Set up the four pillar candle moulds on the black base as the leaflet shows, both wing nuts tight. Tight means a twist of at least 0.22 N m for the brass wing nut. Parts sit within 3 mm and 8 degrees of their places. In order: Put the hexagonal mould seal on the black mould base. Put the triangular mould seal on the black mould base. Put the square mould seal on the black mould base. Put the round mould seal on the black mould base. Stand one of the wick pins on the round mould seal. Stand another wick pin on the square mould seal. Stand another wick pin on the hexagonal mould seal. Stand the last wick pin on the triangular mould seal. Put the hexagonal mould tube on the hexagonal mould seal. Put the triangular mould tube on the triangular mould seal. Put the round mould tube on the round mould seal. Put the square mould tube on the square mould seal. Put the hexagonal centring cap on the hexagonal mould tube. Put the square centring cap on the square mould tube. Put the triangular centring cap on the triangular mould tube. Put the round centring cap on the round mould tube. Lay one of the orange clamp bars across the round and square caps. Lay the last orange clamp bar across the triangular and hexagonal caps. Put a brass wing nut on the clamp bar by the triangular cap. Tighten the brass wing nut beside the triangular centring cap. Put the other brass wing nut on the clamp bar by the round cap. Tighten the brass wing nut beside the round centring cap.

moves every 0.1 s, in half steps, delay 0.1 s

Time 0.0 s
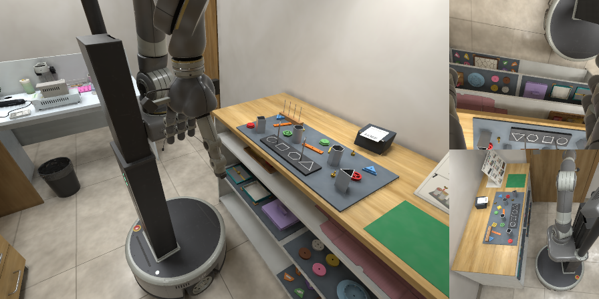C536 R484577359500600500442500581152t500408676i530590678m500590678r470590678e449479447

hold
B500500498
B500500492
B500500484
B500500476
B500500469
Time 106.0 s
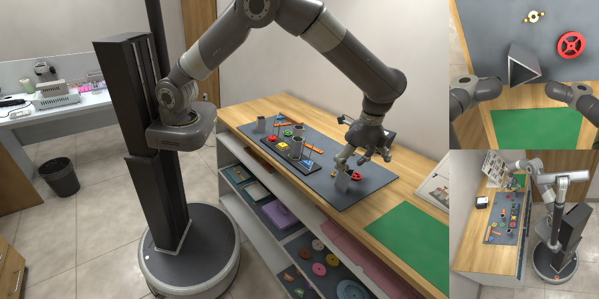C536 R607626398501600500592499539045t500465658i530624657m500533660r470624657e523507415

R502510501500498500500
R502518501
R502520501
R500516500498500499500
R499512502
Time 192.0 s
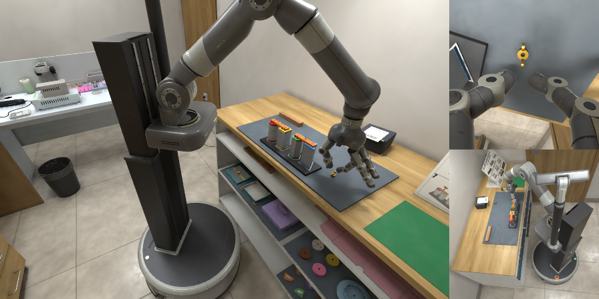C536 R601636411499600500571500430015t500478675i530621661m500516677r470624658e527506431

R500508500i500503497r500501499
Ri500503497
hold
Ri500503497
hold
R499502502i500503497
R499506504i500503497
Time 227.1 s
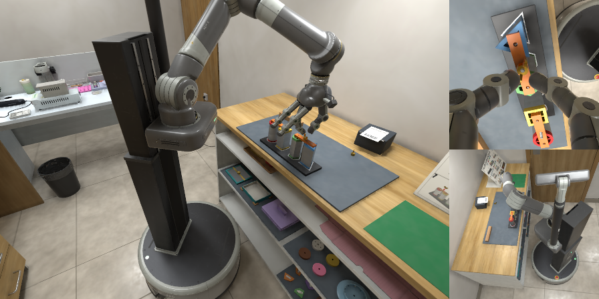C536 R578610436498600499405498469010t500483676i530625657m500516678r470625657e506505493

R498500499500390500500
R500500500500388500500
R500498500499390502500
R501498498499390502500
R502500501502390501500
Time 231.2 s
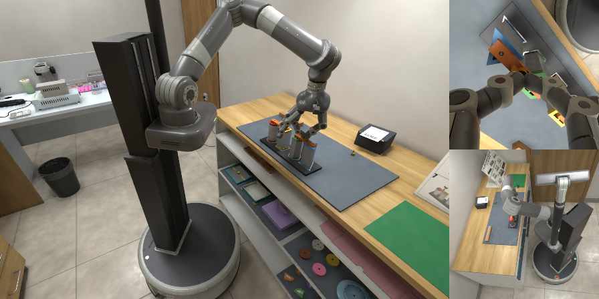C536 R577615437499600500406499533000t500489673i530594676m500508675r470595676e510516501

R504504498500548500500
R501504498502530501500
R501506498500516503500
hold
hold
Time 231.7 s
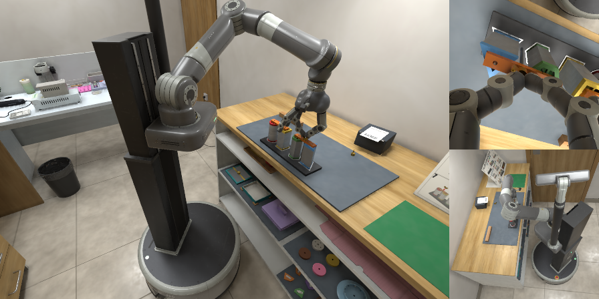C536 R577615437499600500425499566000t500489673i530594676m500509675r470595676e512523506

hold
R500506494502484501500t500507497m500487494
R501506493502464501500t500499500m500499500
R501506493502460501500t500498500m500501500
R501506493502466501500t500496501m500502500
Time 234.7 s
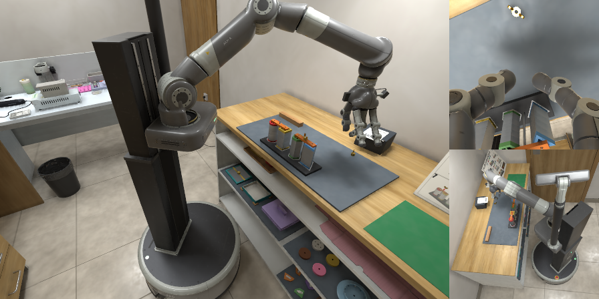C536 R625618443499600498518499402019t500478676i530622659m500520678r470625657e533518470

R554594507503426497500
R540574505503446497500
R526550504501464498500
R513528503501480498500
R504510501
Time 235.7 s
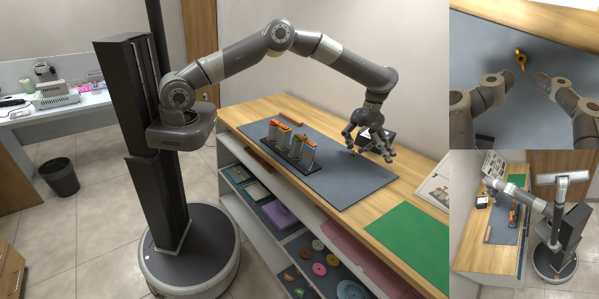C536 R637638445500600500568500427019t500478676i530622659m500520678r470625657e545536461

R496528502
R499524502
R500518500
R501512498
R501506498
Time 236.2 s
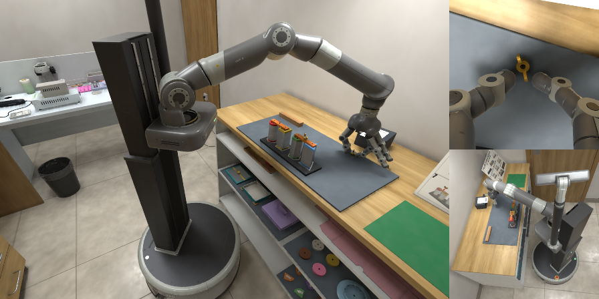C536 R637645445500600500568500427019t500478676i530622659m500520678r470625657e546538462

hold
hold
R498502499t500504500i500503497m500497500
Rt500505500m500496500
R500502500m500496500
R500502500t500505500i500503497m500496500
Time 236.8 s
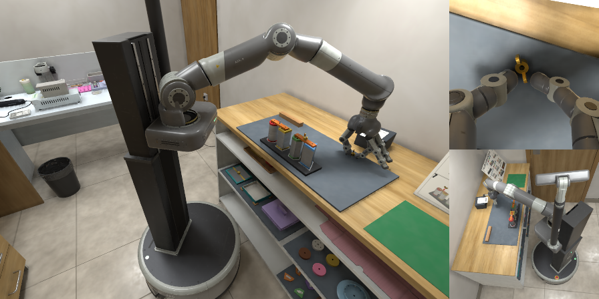C536 R637645445500600500568500427013t500481676i530621660m500517678r470625657e547539461

Rt500505500m500496500
Rt500505500m500496500
R500500500t500505500m500496500
Rt500505500m500495500
Rt500501500m500499500
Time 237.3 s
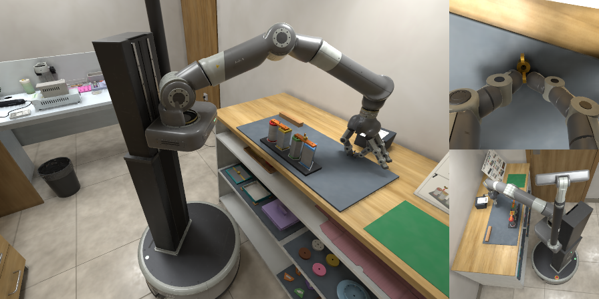C536 R637646445500600500568500427002t500487676i530621661m500512678r470625657e547539461

Rt500503498i500503497m500494497r500499501
R500500500t500506496i500499501m500489494r500495504
R500492500t500509496i500495504m500486494r500492507
R500478500i500493506r500493506
R497456500500496500500i500492506r500492506e489478507
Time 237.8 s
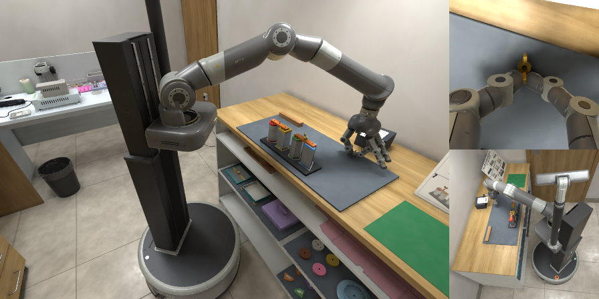C536 R637644445500600500568500427000t500488675i530617664m500510677r470619662e547539461

R493436502500488500500i500493505r500491506
R482420509500476500500r500493505
R471410510500460500500m500487494r500492505
R460408513500444500500i500501499r500492505
R452414517499430502500
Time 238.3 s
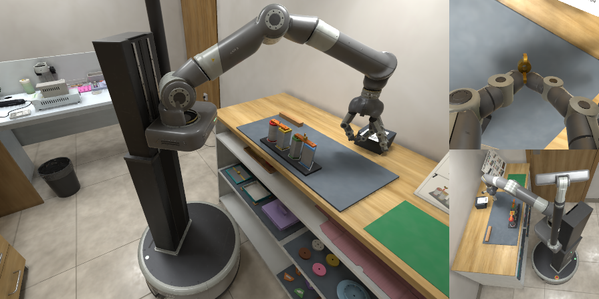C536 R632624447501600500584499446000t500488675i530606671m500510677r470607671e540525462

R446430520499422502500r500495503
R445448522499418502500
R444470520499416502500
R444488520500416503500
R444498520499418504500e462464489
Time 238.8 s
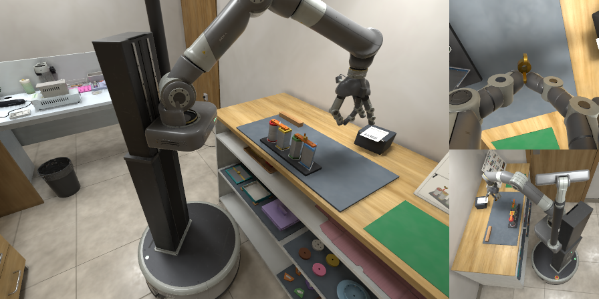C536 R617610452502600500598498520000t500488675i530603673m500510677r470601674e525505459

R445500519499418502500e462466492
R445500522499418502500
R445498519499420502500
R445500519502420501500
R444500520502418501500
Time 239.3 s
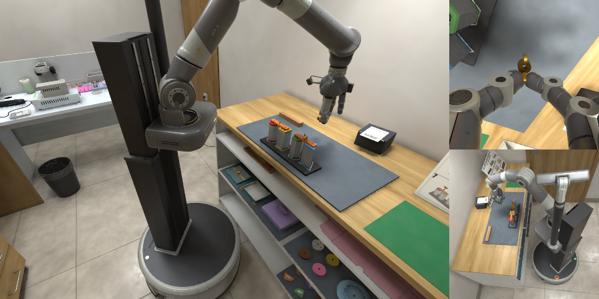C536 R601610458501600500555499584000t500488675i530603673m500510677r470600674e514495455

R444500520499418502500
R445500519499418502500
R445500519499418502500
R445498519502420501500
R444498520502420501500
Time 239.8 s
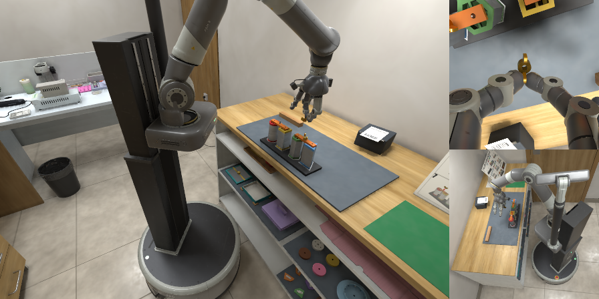C536 R586610463501600501478500597000t500488675i530603673m500510677r470600674e504488450

R445500522499418502500
R446500520499418502500
R446500520500418503500
R445500519500420503500
R446500520502422501500
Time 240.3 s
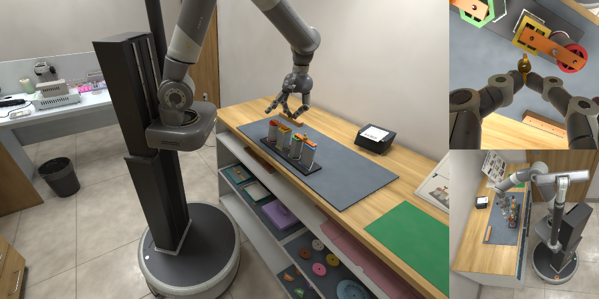C536 R570610469499600500415499552000t500488675i530603673m500510677r470600674e494483447

R455500517502432501500
R463500513499446502500
R475506508499464502500
R485508506502478501500e503500481
R493504502502490501500e507502477
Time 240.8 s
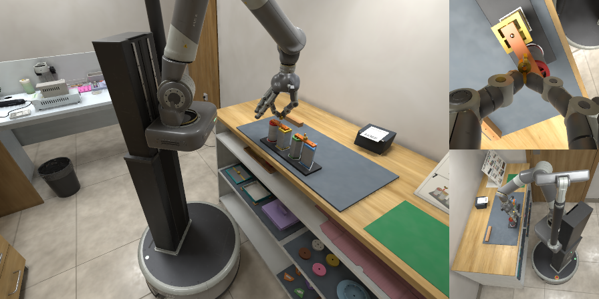C536 R560611473499600500400499502000t500488675i530603673m500510677r470600674e487481446

hold
hold
hold
R503504503498500506500
R505508504495500509500
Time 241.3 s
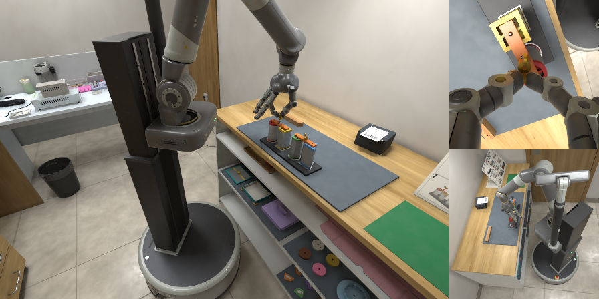C536 R559611473498600500400498500000t500488675i530603673m500510677r470600674e488481443

R505510504
R502508501
R498506499
R498508499
R500508497
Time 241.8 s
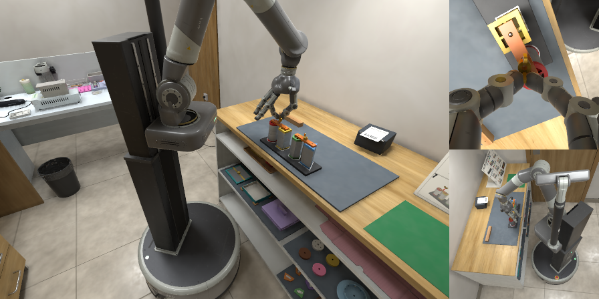C536 R560613473494600498400494500000t500488675i530603673m500510677r470600674e493483443

R500506497
R500506497
R500506500
R500504500
hold
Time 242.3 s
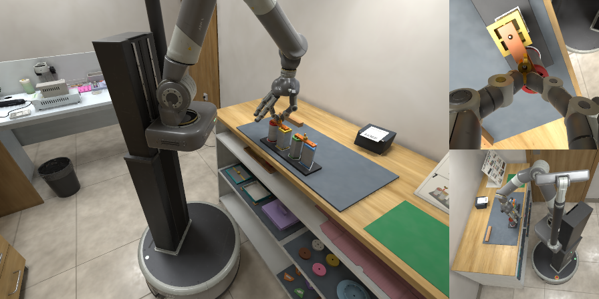C536 R560615473494600498400494500000t500488675i530603673m500510677r470600674e494483443

hold
R503500500500522500500
R507502498500548500500
R511502496500576500500
R514502493500598500500
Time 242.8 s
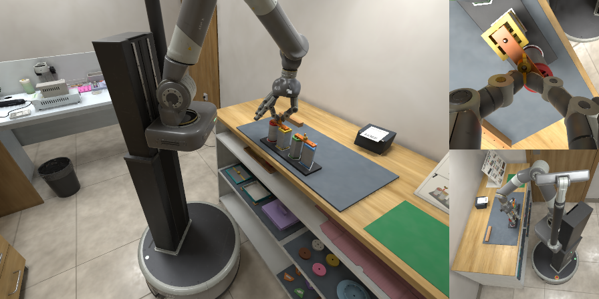C536 R561615473494600499403494525000t500488675i530603673m500510677r470600674e495483443

R513502490498608499500
R510502488498608499500
R506502487500606500500
R504502485500604500500
R502502486500604500500
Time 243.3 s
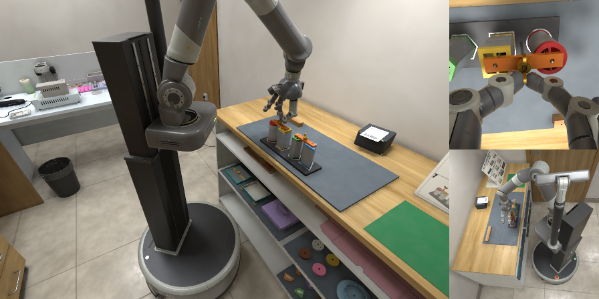C536 R563615470496600504471495596000t500489675i530603673m500511677r470600674e494483445

R499502486498600499500
R496502486498598499500
R493502486500596500500
R492502488500594500500
R491502489500592500500
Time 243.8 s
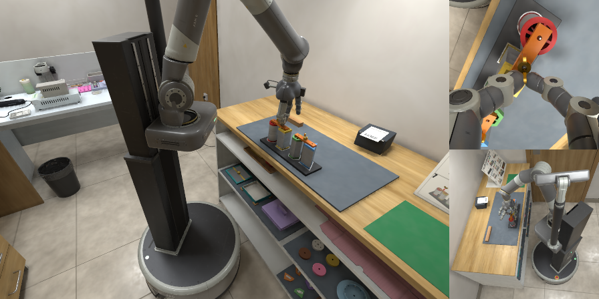C536 R563616466501600505562495578000t500489675i530603673m500511677r470600674e490482447

R488502492500590500500
R487502494498588499500
R487502497498588499500
R486502498500588500500
R486502501500588500500
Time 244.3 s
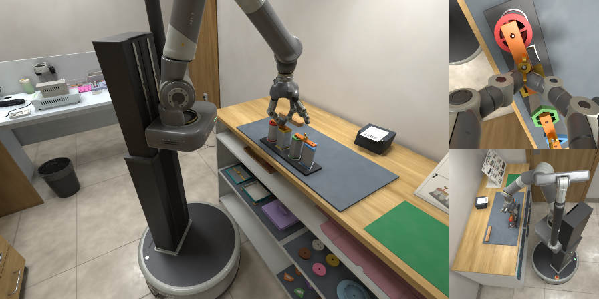C536 R560616465505600501600495503000t500489675i530603673m500511677r470600674e485480449

R487502502500588500500
R488502505500586500500
R489502507499588502500
R491502508500588500500
R491502511500590500500
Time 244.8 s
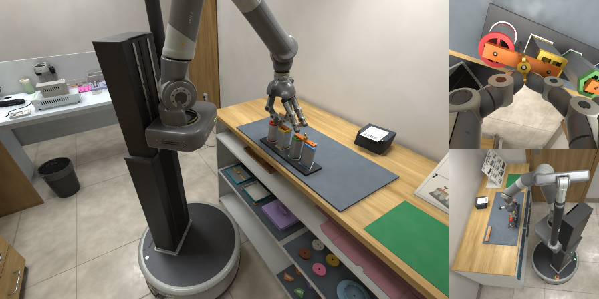C536 R557616466504600497568495427000t500489675i530603673m500511677r470600674e483480451

R492502512500592500500
R497502513500592500500
R498500514500594500500
R501502514500596500500e508506525
R504502514500598500500
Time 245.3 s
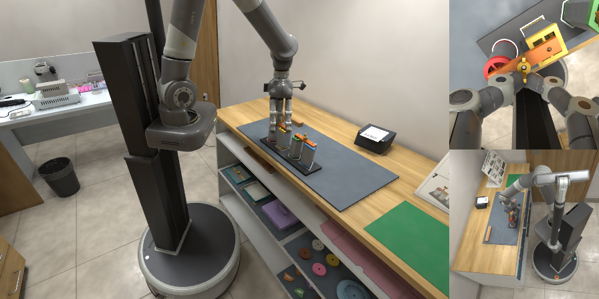C536 R556616469500600494485494401000t500489675i530603673m500511677r470600674e484481455

R507502514500602500500
R511502512500606500500
R514502509500608500500
R515502507498608499500
R513502503498588499500
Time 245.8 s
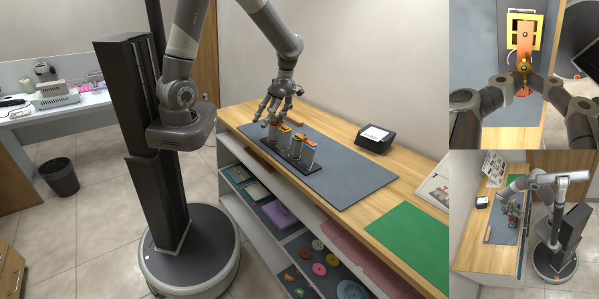C536 R558616472495600496408494461000t500489675i530603673m500511677r470600674e487483461

R509500502500556500500
R506502500501536498500e502504513
R506502500501530498500e497506529
R504502498500528500500e493512549
R506502500500528500500e491516560
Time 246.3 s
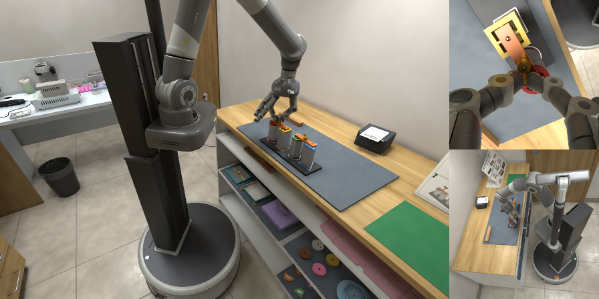C536 R560616473494600499401494508000t500489675i530603673m500511677r470600674e488484466

R506502500500528500500e491518563
R504502498498532499500e493524570
R505502497497542500500e492536587
R507502498500540500500e493542586
R504502498500522500500
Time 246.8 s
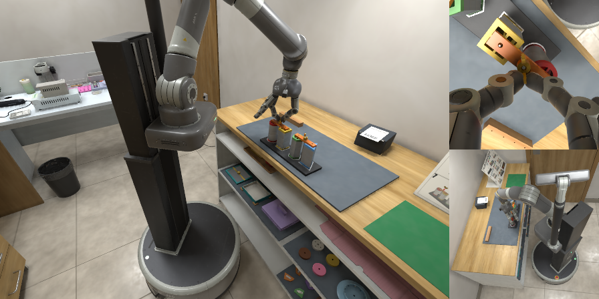C536 R561616472494600500409494541000t500489675i530603673m500511677r470600674e485490485

hold
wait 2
Rt500505498i500503498m500492497
Rt500501500i500501500m500499500
Rt500499500m500501500
Rt500497500m500502500
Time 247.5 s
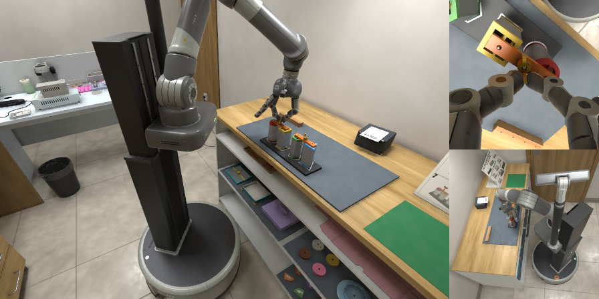C536 R562616472494600501412494546000t500488675i530603674m500511678r470600674e485494491

Rt500496500i500499500m500503500
R500500500i500501500
Rt500497500i500506497r500506497
Ri500513491r500513491
R497494495500492497500t500498500i500515489m500501500r500512492e490498502
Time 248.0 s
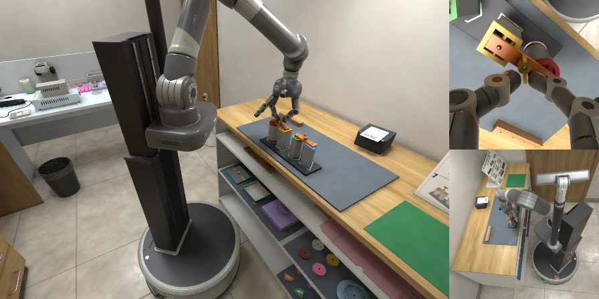C536 R562616472494600500411494546008t500484676i530608671m500515678r470605672e485494491

R489482483501470493500i500510492r500507495e470492501
R485470477501444493500i500506495r500515488e463482485
R489466485501416496500i500507494e473468454
R498474496500398500500t500499500i500507494r500509493e489464436
R501488498499394502500
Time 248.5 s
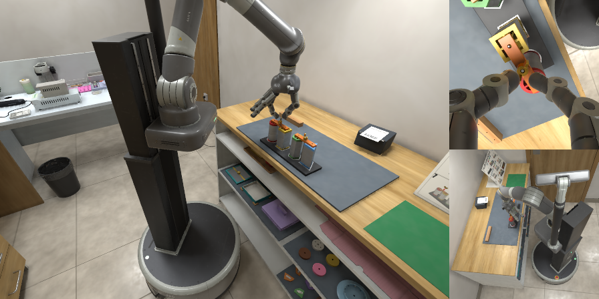C536 R559609469498600500400498496010t500482676i530621660m500516678r470620661e478489486

R501496498499394502500r500504497
R500498500502392501500
R500498500502394501500
R501500498500394500500
R502500501500394500500
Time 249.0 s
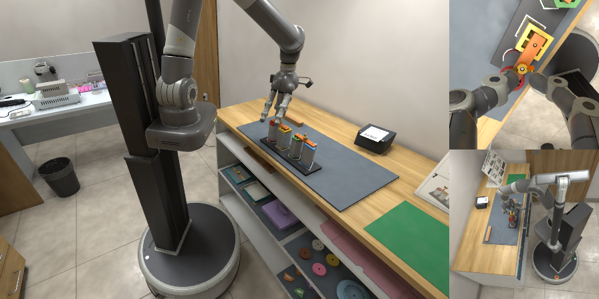C536 R560609468499600498453498412011t500482676i530624657m500516678r470624658e479483471

R500500500500394500500
R500500500502396501500
R500500500502398501500
R500500500500398500500
R500500500500400500500
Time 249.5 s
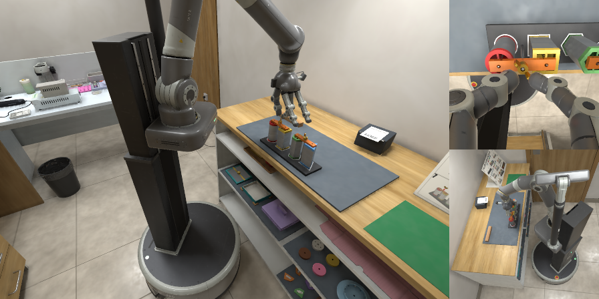C536 R560609469501600498551498414011t500482676i530625657m500516678r470624658e480481463

R500498500502404501500
R500500500502404501500e501498493
R500500500500402500500
R499500502500402500500
R501500498500404500500
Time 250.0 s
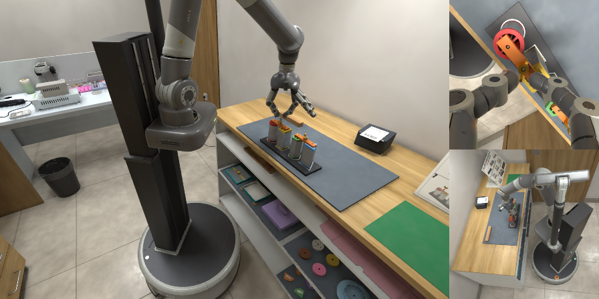C536 R560609469501600500600498492011t500482676i530625657m500516678r470624658e480480459

R501500498500404500500
R500498500500404500500
R500498500500404500500
R500500500500404500500
R500500500499404502500
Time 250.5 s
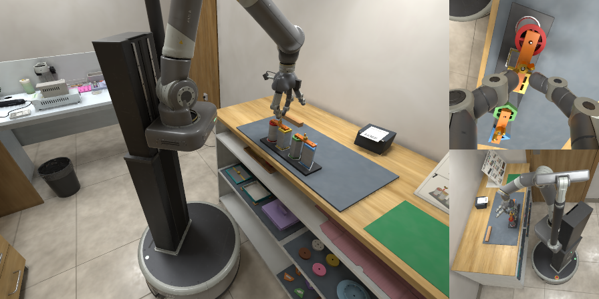C536 R560608469501600501565498576011t500482676i530625657m500516678r470624658e481480456

R500500500499402502500
R500502500502404501500
R498504499502404501500e504502501
R498506499500404500500
R499512502500416500500
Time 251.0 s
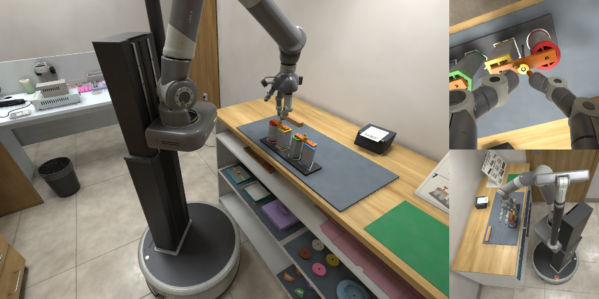C536 R560609469499600502476498597011t500482676i530625657m500516678r470624658e482480454

R498520499500436500500
R501524498500474500500
R500522500500516500500
R500514500500556500500
R500504500500584500500
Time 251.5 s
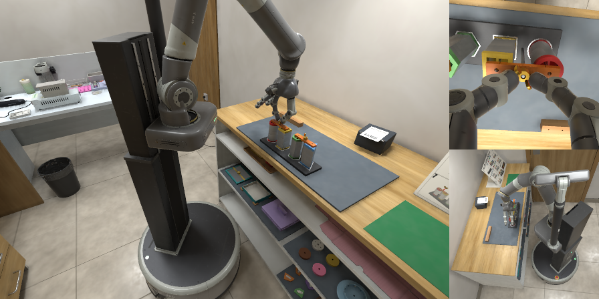C536 R560614469499600501453498588011t500481676i530625657m500516678r470624658e486481455

R500500500500596500500
R500500500498600499500t500501500
R500500500498600499500e493500515
R500500500500598500500
R500500500500598500500
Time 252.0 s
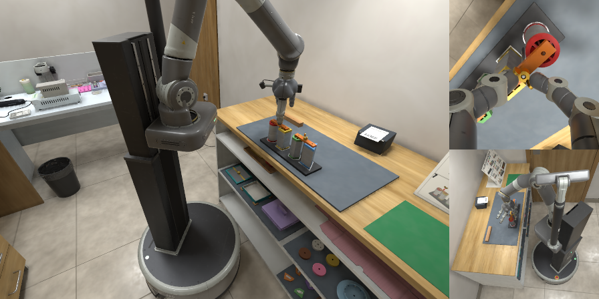C536 R560615469500600501543499590012t500481676i530625657m500516678r470624658e485482458

R500500500500600500500
R499500502501600498500t500502500
R500500500498598499500e493502520
R500500500498598499500
R500500500500598500500
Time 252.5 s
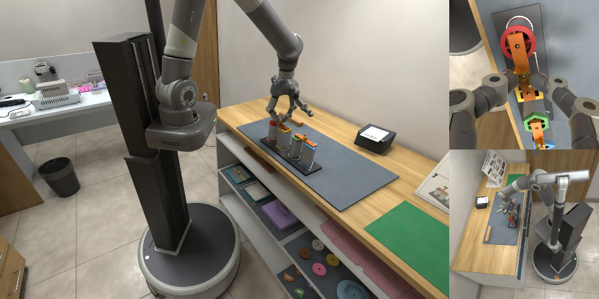C536 R560615469501600500599499516012t500481676i530625657m500517678r470624658e484482462

R500500500500598500500
R500502500498600499500e495506527
R500502500498602499500t500502499
R500500500500604500500
R501500498500608500500
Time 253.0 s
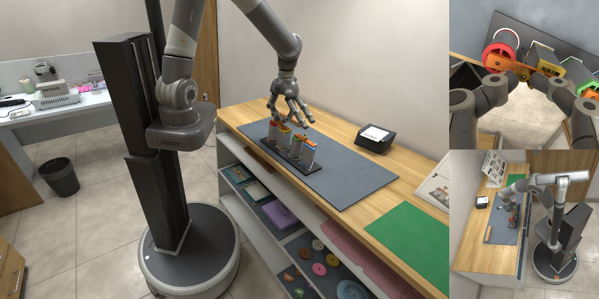C536 R560615469500600498568498427012t500482676i530625657m500517678r470624658e483483468

R500500500498608499500e494512542
R500500500498608499500m500499500
R500500500498608499500
R500500497500608500500t500502499e495522556
R498502499500608500500
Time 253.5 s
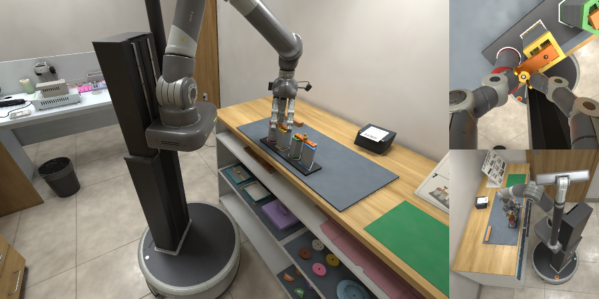C536 R560615469499600498470498405012t500481676i530625657m500517678r470624658e481487479

R500502500498608499500
R500500500498608499500t500503499
R498500499500608500500
R498502499500610500500
R498502499500608500500
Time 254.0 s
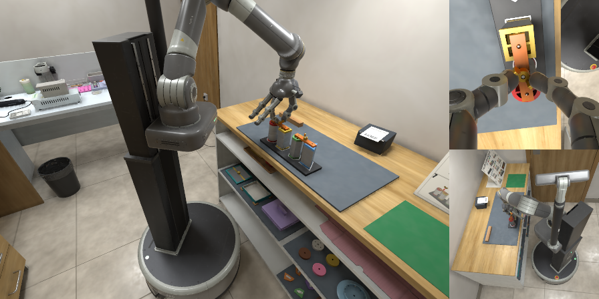C536 R560615469498600500402498480012t500481676i530625657m500516678r470624658e480497497

R498500499500594500500
R498500499500572500500
R498502499499544502500
R498500499499516502500
R498500499500502500500
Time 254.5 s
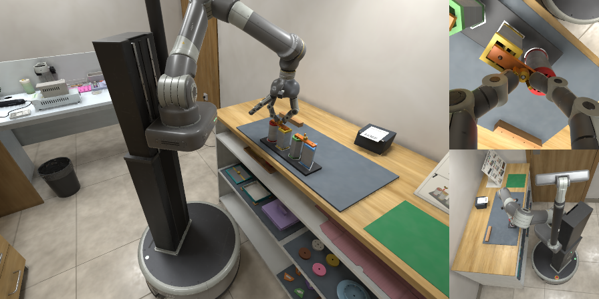C536 R560615469498600500411498546011t500482676i530625657m500516678r470624658e480509512

hold
hold
hold
R498490499500476500500
R498480499500450500500
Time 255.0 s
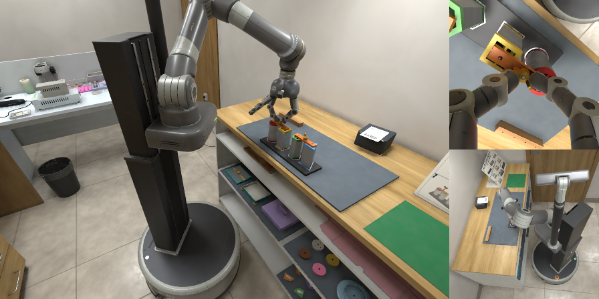C536 R560615469498600500410498544011t500482676i530625657m500516678r470624658e480510512

R498472499500424500500e488440440
R500472497500402500500t500500501
R501482498502392501500t500499501
R500494500500388503500t500498501
R500500500500386500500t500499500
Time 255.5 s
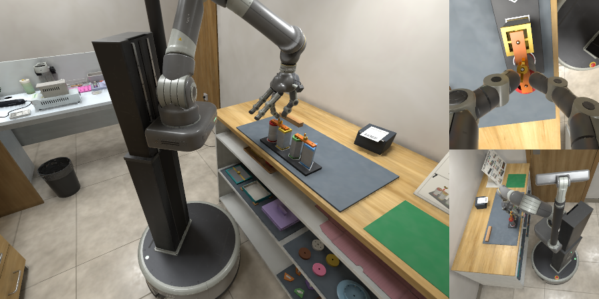C536 R559609469498600499408498460010t500483676i530625657m500516678r470624658e477494496

R500500500500386500500
R500498500500388500500
R503498500500388500500
R501500498500388500500
R500500500502388501500
